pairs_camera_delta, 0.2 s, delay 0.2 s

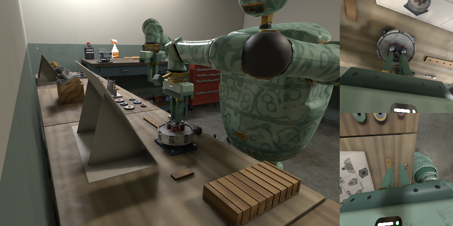R -79 -156 995, -2 95 31, 74 -19 64, 17. L 21 14 725, -3 95 31, -52 -28 80, 18. Base. Camera 342, 2 -95 -31

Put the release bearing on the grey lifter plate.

R: position x=+1 y=+0 z=+0 | L: position x=+1 y=-2 z=+0 grip=-18 | base forward=+0 left=+0 turn_left=+0.0
